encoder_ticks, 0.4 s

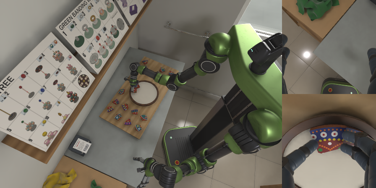R joints 37 20 74 39 -103 81, 512 -464 58, -1 -1 -100, -38 -93 1, 38, tips 0 -27 145, 12 30 146, -12 26 146. L joints 15 12 125 48 -105 92, 575 259 315, 57 4 -82, 7 -100 0, 126, tips 0 75 145, 12 -74 147, -12 -74 147. Torso joints 692. Base. Camera 579 374 1357, -8 -51 -86, -99 15 0
2471,2275,2894,2492,877,2969,38,0,-27,145,12,30,146,-12,26,146,2224,2181,3475,2591,857,3098,126,0,75,145,12,-74,147,-12,-74,147,692,0,0,2048

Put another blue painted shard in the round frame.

2445,2285,2905,2498,891,3019,70,0,-44,145,12,43,147,-12,43,147,2224,2182,3474,2591,857,3099,126,0,75,145,12,-74,147,-12,-74,147,692,0,0,2048
